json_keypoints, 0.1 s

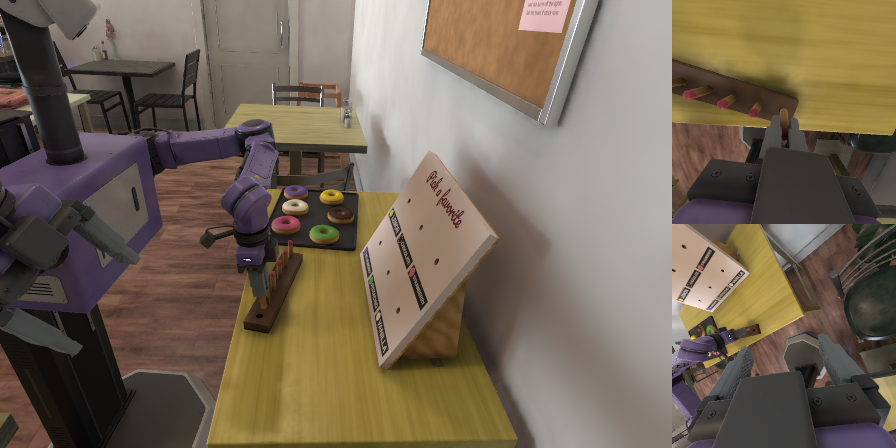R 339 -394 372, 36 32 -88, -20 -89 -40, 94. L 428 -46 107, 8 0 -100, -2 -100 0, 12. Camera 594 -702 658, -2 87 -50, 100 5 5
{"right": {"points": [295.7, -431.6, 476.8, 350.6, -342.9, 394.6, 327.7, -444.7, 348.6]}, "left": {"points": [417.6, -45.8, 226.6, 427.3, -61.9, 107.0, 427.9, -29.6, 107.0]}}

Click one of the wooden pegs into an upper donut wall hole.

{"right": {"points": [295.8, -431.7, 476.6, 350.7, -343.0, 394.3, 327.8, -444.8, 348.4]}, "left": {"points": [433.5, -51.5, 254.9, 466.0, -60.5, 139.3, 466.0, -40.5, 139.5]}}
